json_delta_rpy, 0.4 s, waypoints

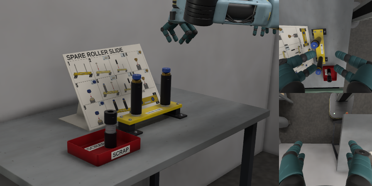R 367 -300 316, 0 0 -100, 0 100 0, 112, tips 19 -66 131, 19 66 131, -19 66 131, -19 -66 131. L 449 262 307, 1 0 -100, -100 8 -1, 40, tips 19 28 112, 19 -28 113, -19 -28 112, -19 28 112. Base. Camera -435 1472 523, 64 -72 -27, -74 -67 2

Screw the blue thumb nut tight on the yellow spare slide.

{"right": {"position": {"x": 1.1, "y": 0.0, "z": -0.2}, "rotation": {"roll": 0.0, "pitch": -0.1, "yaw": 0.0}}, "left": {"position": {"x": -6.5, "y": 0.2, "z": 6.9}, "rotation": {"roll": 0.0, "pitch": 0.7, "yaw": 0.1}, "grip": 0.35, "thumb": {"thumb_x": -0.1, "thumb_y": 0.5, "thumb_z": -0.1}, "index": {"index_x": 0.0, "index_y": 0.2, "index_z": 0.0}, "middle": {"middle_x": 0.0, "middle_y": -0.5, "middle_z": 0.0}, "ring": {"ring_x": 0.0, "ring_y": 1.3, "ring_z": 0.2}}, "base": {"forward": 0.1, "left": 0.1, "turn_left": 0.0}}
